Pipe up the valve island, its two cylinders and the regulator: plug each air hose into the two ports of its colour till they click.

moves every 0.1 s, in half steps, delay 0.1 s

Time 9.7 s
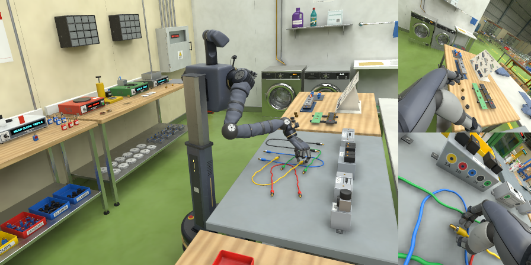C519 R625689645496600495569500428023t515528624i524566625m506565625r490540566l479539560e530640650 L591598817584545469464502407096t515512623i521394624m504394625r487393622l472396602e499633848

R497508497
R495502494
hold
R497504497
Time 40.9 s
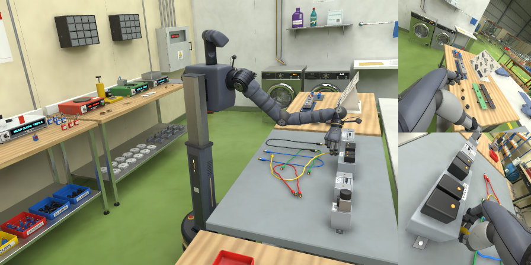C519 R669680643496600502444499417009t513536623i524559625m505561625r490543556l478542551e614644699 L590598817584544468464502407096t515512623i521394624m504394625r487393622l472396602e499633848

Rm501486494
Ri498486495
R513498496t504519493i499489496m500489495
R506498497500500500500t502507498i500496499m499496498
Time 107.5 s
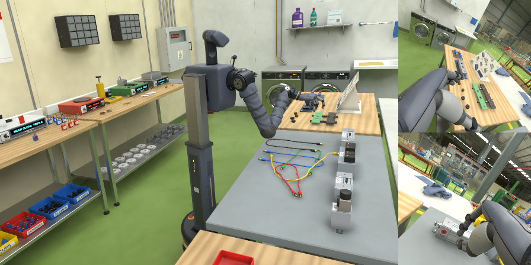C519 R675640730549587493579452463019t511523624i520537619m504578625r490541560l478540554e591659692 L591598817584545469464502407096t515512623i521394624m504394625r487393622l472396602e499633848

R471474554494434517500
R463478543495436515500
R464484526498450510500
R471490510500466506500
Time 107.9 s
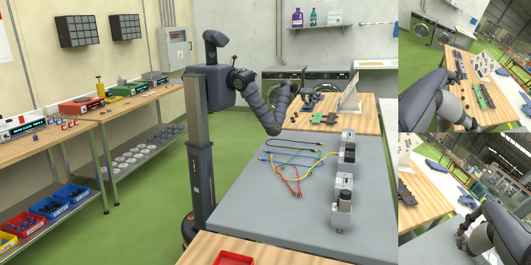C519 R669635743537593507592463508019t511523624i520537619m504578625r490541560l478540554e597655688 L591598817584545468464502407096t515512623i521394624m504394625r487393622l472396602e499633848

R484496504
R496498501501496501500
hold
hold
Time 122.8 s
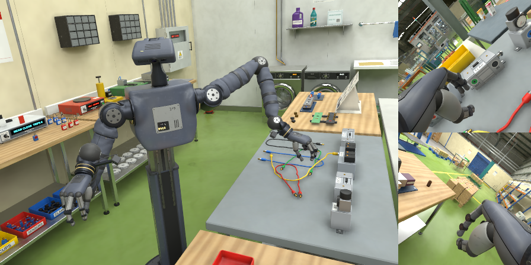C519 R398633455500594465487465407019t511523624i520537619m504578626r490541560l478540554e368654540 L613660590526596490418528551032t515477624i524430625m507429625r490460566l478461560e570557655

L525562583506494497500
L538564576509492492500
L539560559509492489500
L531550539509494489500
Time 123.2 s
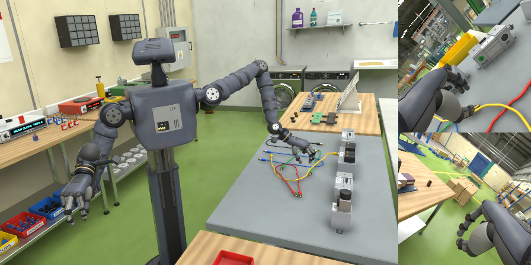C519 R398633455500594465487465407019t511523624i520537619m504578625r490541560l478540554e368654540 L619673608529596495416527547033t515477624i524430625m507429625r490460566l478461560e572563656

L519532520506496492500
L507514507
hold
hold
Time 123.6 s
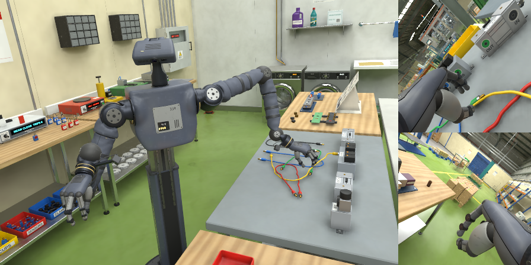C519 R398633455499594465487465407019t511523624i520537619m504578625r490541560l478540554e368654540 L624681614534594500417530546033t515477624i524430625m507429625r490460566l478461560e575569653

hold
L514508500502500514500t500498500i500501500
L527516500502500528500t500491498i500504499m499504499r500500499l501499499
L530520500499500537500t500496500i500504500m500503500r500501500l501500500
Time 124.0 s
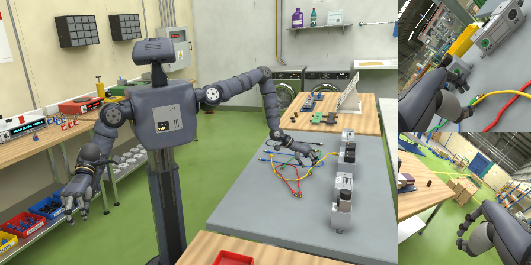C519 R398633455500594465487465407019t511523624i520537619m504578625r490541560l478540554e368654540 L625682614530595501415527546032t515477624i524430625m507429625r490460566l478461560e575569653

L521520499499500540500t500494499i500503499m500503499r500500499
L516520499499500531500t501486496i499507498m500507498r500500498l500500498
L510520499499500520500t500499500i500501500m500501500r500499500l500499500
L509514497501500510500t501492498i499505499m500505499r500500499l500499499
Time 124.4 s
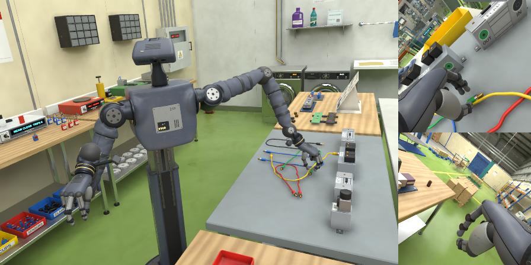C519 R398633455500594465487465407019t511523624i520537619m504578625r490541560l478540554e368654540 L629686614505600500411504546018t515467623i523435624m506434624r490460565l479461559e576570652

L510506493t500504502i500497501m500499501r500500501l500500501
L512504495t499508502m500499501r500500501
L513508493t499511503
L513512493t499509502i501499501
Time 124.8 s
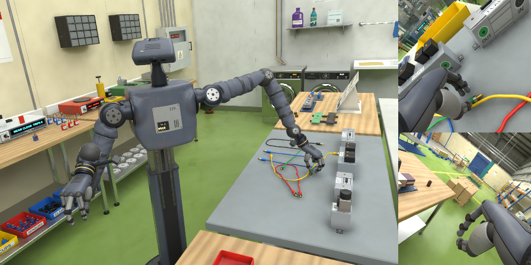C519 R398633455500594465487465407019t511523624i520537619m504578626r490541560l478540554e368654540 L631688613500600501411500546016t515467623i523435625m506436624r490460565l479461559e577572650

L509518495500500500500t499506501
L504522499
L500524500
Lt500498501
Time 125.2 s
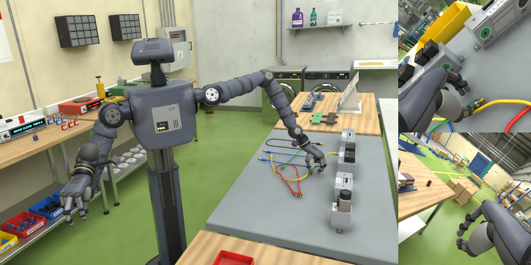C519 R397634455500594465487465407019t511523624i520537619m504578625r490541560l478540554e368654540 L632688612500600501411500546028t515477625i524434626m506435625r490459566l479461559e578574649

Lt500496501
Lt501495500
Lt501493499
Lt501492499
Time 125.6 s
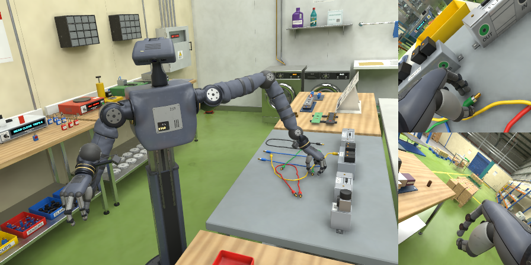C519 R398633455500594465487465407019t511523624i520537619m504578625r490541560l478540554e368654540 L633690612499600501411499546029t515478626i524434626m506435625r490459566l479461559e578575649

Lt501493499
Lt501494499
hold
Lt500495499
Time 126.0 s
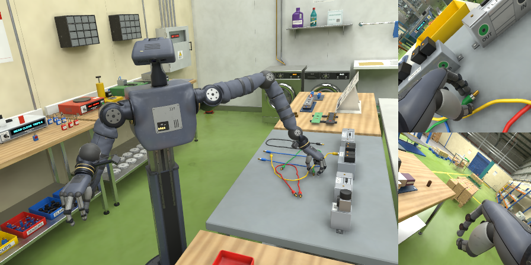C519 R398633455500594465487465407019t511523624i520537619m504578626r490541560l478540554e368654540 L632690612500600501411499546024t515473625i524434626m506435625r490459566l479461559e578575649

Lt500497499
L500504500
Lt500499499
hold
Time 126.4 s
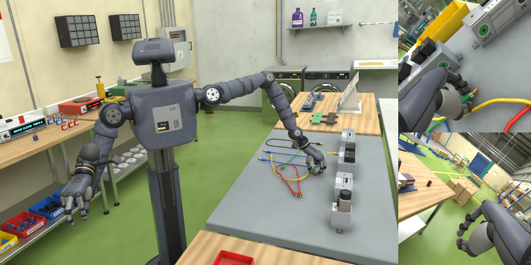C519 R398633455500594465487465407019t511523624i520537619m504578626r490541560l478540554e368654540 L632691612500600500411500546019t515469624i524435625m506435625r490459566l479461559e578575649

Lt500502500i500498500
Lt500498501i500504500m500504500
hold
Lm500505500
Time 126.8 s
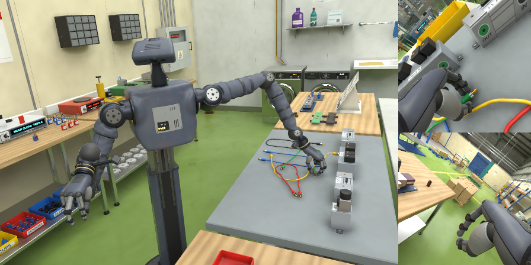C519 R398633455500594465487465407019t511523624i520537619m504578625r490541560l478540554e368654540 L633691612500600500411500546019t515470624i524436625m506435625r490459566l479461559e578575649

Lt499500500i499500500m500505500
Lt500501500
Lm500505500
Lt500492498i500504499m500503499
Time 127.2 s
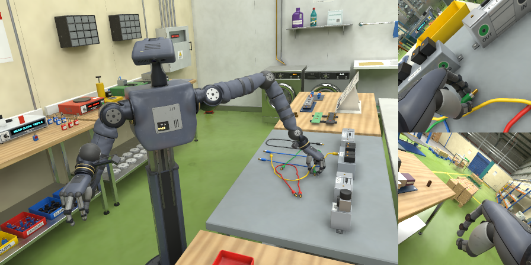C519 R398633455500594465487465407019t511523624i520537619m504578626r490541560l478540554e368654540 L633690612500600500411500546015t515469625i523437625m506441625r490459566l479461559e578575649

Lt501481494i499509497m499507496r500500497l500500498
Lt503471489i498514495m499511493l501500497
Lt503472488r500500497
Lm499512494r500500497l501499497
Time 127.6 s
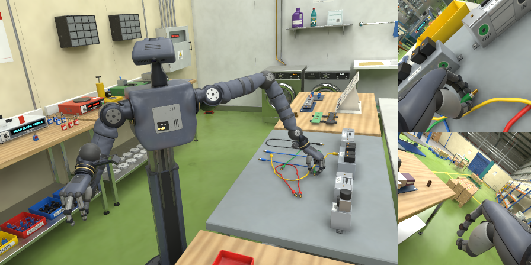C519 R398633455500594465487465407019t511523624i520537619m504578625r490541560l478540554e368654540 L632691612500600501411500546011t515467624i523440625m506442625r490460564l479461558e578575649

Lt503473489i499513495r500500497
L500496500l500500498
L501478501r500500497l500500498
L503456503499494499500
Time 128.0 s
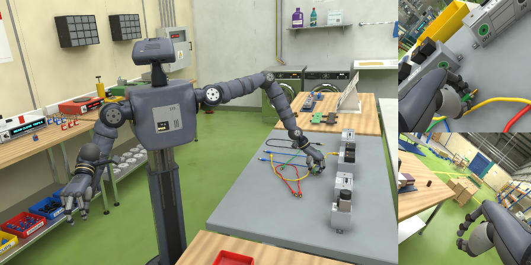C519 R398633455500594465487465407019t511523624i520537619m504578626r490541560l478540554e368654540 L632690612500600501411500546010t515466624i524440625m506442625r490460560l479460555e578575649

L501444504497476494500r500499497l500499498
L501446504495460491500
L501458504493452490500
L503470503492450491500r499499499l500499499e501474483
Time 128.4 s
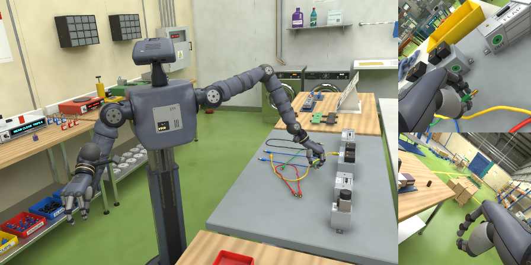C519 R398633455499594465487465407019t511523624i520537619m504578625r490541560l478540554e368654540 L633680613504600498405504531010t515466624i524440625m506442625r490459557l479459552e577565648

L501480504490450493500
L501486504490450493500
L500488503490450493500r500499499
L500490503490450493500
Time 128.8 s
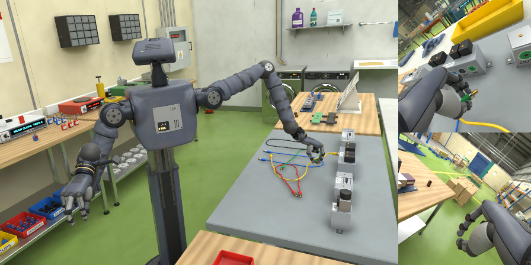C519 R398633455499594465487465407019t511523624i520537619m504578625r490541560l478540554e368654540 L634675614511599494401511493010t514466624i524440625m506442625r490458557l478458551e577562646

L501492501488450492500
L501494501486452494500
L501498501485452495500
L503498503483450494500
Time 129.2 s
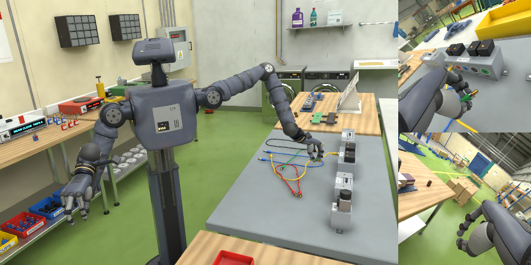C519 R398633455499594465487465407019t511523624i520537619m504578626r490541560l478540554e368654540 L634673614519598491411514456010t514466624i524440625m506441625r490458556l478458551e578565646

L503500503483450494500t506474489m500514493
L501502501482452495500
L501504501480454496500
L501506501482456498500
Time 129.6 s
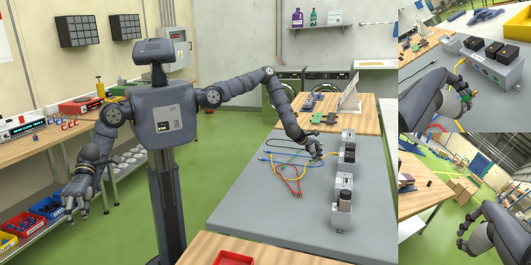C519 R398633455499594465487465407019t511523624i520537619m504578625r490541560l478540554e368654540 L635673614528595487434509426010t515466624i524441624m508441625r490458556l478458551e579569646

L503508500487464498500
L501510499490476498500
hold
hold
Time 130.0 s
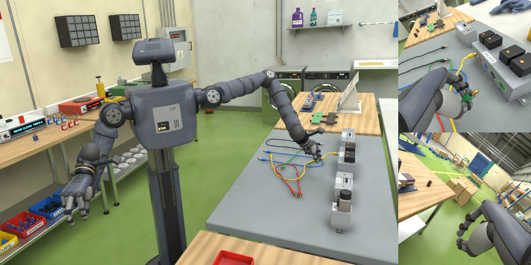C519 R398633455499594465487465407019t511523624i520537619m504578626r490541560l478540554e368654540 L636675614533593484456501410010t515466624i524441624m508441625r490458556l478458551e580573645

hold
hold
Lt506473489i497512496
hold
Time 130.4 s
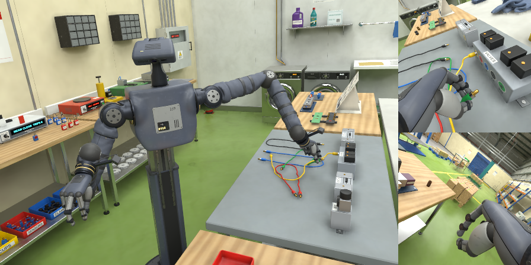C519 R398633455499594465487465407019t511523624i520537619m504578625r490541560l478540554e368654540 L636675614534593484456500410010t515466624i524441624m508442625r490458556l478458551e580574645

hold
hold
L500500500500498500500
hold
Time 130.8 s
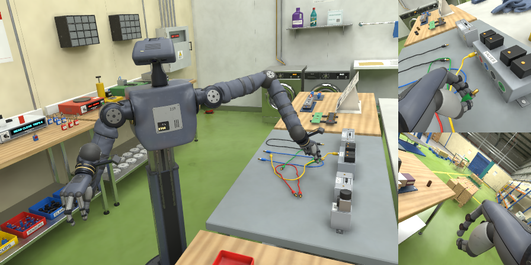C519 R398633455499594465487465407019t511523624i520537619m504578625r490541560l478540554e368654540 L636675614533593484456500410010t516466624i523440625m508442625r490458556l478458551e580573645

hold
hold
L513506496505502509500
L526514490511506520500
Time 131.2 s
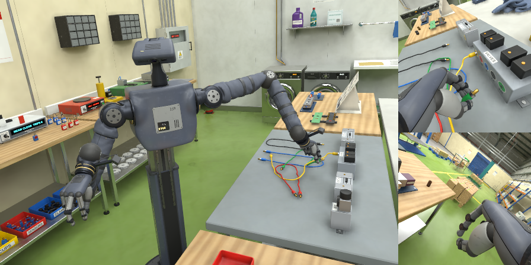C519 R398633455499594465487465407019t511523624i520537619m504578625r490541560l478540554e368654540 L636675614534593484457500410010t516466624i523440625m508442625r490458556l478458551e580574645

L532516487513508526500
L532514487515508527500
L529510487515506527500
L527508485515506527500
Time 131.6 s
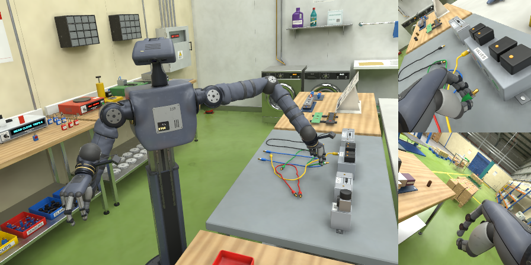C519 R398633455499594465487465407019t511523624i520537619m504578625r490541560l478540554e368654540 L642678612516598492452501412010t516466624i523440625m508442625r490458556l478458551e582582643

L526506487512506522500
L524504488508506517500
L514500492504504510500
hold
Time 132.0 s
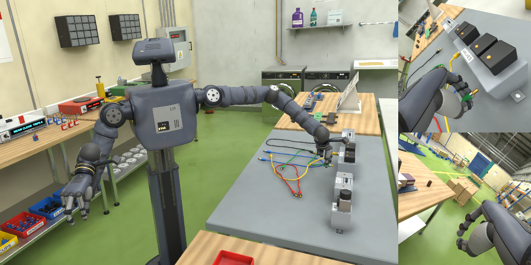C519 R398633455500594465487465407019t511523624i520537619m504578626r490541560l478540554e368654540 L647680610499600500449499414010t517466624i523440625m508442625r490458556l478458551e583593637

L500498500501500499500
hold
hold
hold
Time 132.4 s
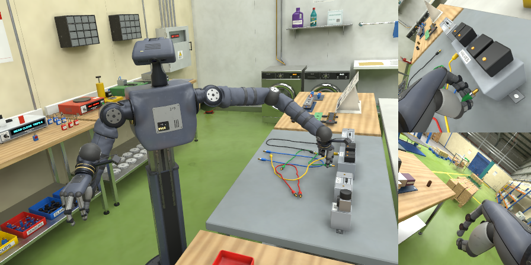C519 R398633455500594465487465407019t511523624i520537619m504578625r490541560l478540554e368654540 L647680610498600501448500414010t517466624i523440625m508442625r490458556l478458551e583594636

hold
hold
hold
hold
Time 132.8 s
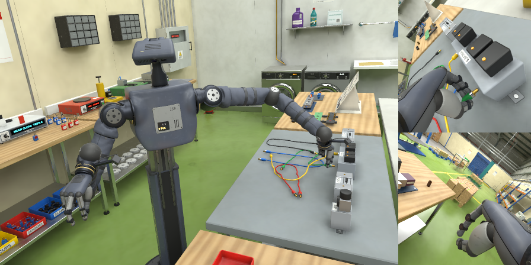C519 R398633455499594465487465407019t511523624i520537619m504578625r490541560l478540554e368654540 L647680610498600501448500414010t517466624i523440625m508442625r490458556l478458551e583594636

Lt504474489m497514492
hold
hold
hold
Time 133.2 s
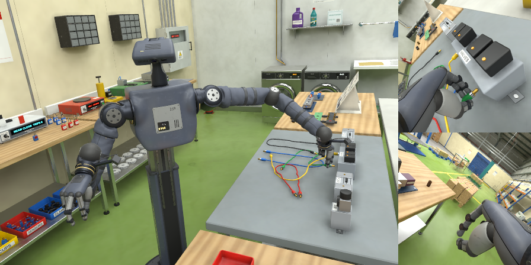C519 R398633455499594465487465407019t511523624i520537619m504578625r490541560l478540554e368654540 L647680609498600501448500414010t517466624i523440625m506442624r490458556l478458551e583594636

Lt503474489m500512494
hold
hold
L506500495499506499500
